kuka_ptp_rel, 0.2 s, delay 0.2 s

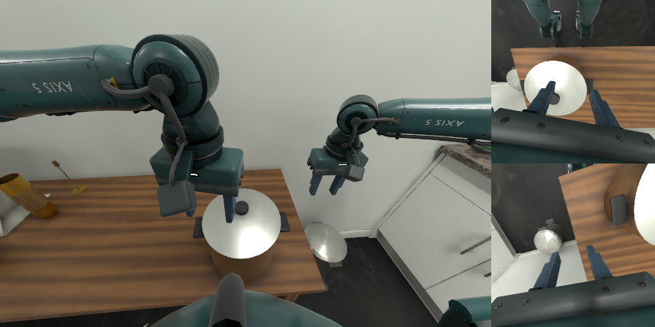R joints 120 56 -117 117 -76 81 -122, 401 -236 222, 1 1 -100, 4 100 1, 46. L joints 112 24 -83 121 -65 94 -95, 291 42 310, 0 1 -100, 24 97 1, 60. Torso joints 408. Base. Camera 115 -6 549, 79 -6 -62, -7 -100 0

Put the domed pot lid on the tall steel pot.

R: PTP_REL {A1 0.02, A2 0.02, A3 0.00, A4 0.05, A5 -0.01, A6 0.00, A7 0.03}
